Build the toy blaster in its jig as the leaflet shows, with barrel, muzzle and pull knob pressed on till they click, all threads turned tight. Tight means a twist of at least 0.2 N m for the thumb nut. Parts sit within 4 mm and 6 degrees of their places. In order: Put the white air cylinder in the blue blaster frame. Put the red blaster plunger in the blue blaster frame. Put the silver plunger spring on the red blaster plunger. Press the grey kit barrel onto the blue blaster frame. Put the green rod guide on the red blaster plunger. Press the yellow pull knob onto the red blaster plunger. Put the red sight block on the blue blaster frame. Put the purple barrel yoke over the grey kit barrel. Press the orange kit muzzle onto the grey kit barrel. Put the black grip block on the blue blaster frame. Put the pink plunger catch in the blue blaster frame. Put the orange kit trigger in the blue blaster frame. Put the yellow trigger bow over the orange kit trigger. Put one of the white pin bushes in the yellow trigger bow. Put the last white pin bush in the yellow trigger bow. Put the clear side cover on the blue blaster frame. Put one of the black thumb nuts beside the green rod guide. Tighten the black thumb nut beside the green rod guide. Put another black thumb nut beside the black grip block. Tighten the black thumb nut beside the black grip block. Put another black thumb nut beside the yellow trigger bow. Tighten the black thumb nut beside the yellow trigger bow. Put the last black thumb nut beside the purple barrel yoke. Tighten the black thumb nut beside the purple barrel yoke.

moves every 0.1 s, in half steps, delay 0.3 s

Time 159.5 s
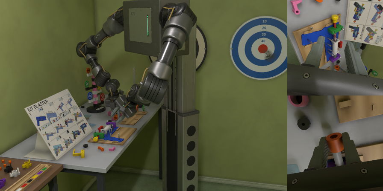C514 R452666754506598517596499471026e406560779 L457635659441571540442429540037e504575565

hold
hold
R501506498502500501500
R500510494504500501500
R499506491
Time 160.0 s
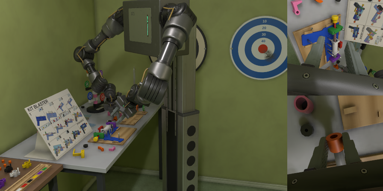C514 R451669755510595531596500471026e405566768 L457635659441571540442429540037e504575565

R499502491
R498500493
R499502496
R499504498
R501508498498500499500
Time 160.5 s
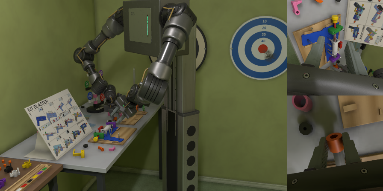C514 R451671754509594533596501471026e405567765 L457635659441571540442429540037e504575565

R501510496484500504500
R501508496470500508500
R501506498463500512500
R499504498463500512500
R497502495467500511500e530474574
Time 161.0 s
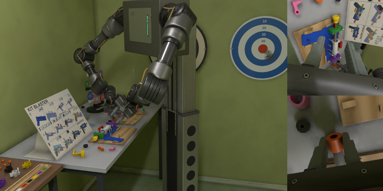C514 R451672753508596526596500471026e406565771 L457635659441571540442429540037e504575565

R494498492476500509500
R493496489e518492531
R495496490495500503500e507496512
hold
hold
